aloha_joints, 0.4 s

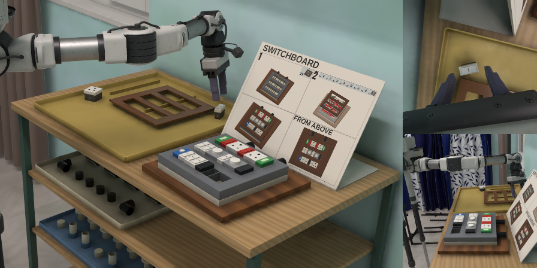R joints 41 93 -94 60 84 -87 -94, 901 -169 84, 6 -18 -98, -92 -39 1, 57. Torso joints 639. Base. Camera -545 -1455 818, 66 62 -41, 70 -71 5
[0.720, 1.622, -1.648, 1.047, 1.464, -1.526, -1.639, 0.52, 0.639, 0.000, 0.000, 0.000]

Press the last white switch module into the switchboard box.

[0.716, 1.609, -1.659, 1.055, 1.438, -1.507, -1.631, 0.52, 0.639, 0.000, 0.000, 0.000]
